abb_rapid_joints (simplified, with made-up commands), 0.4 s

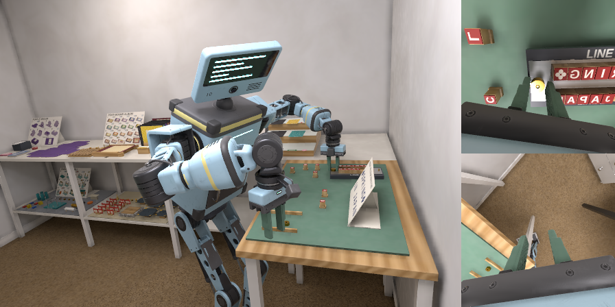R joints 114 54 -77 85 -90 104 39, 541 -373 214, 0 1 -100, -14 -99 -1, 36. L joints 74 97 -69 120 -95 73 -58, 328 489 47, 0 0 -100, 99 13 0, 27. Torso joints 445. Base. Camera 941 -953 633, -64 71 -29, 76 64 -11
T_ROB_R: MoveAbsJ [114.3,53.9,-77.2,85.1,-89.7,104.4,39.4], v10, fine, tool0;
T_ROB_R: g_MoveTo 35.8;
T_ROB_L: MoveAbsJ [73.8,97.0,-68.9,120.3,-94.9,72.8,-57.9], v10, fine, tool0;
T_ROB_L: g_MoveTo 26.7;
Set_torso [444.5];
Set_base [0.0,0.0,0.0];

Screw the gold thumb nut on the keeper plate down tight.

T_ROB_R: MoveAbsJ [114.5,53.9,-77.2,85.1,-89.6,104.5,39.5], v10, fine, tool0;
T_ROB_L: MoveAbsJ [74.7,97.0,-69.5,120.1,-94.5,72.9,-4.5], v10, fine, tool0;
Set_torso [443.7];
Set_base [-0.1,0.1,0.0];
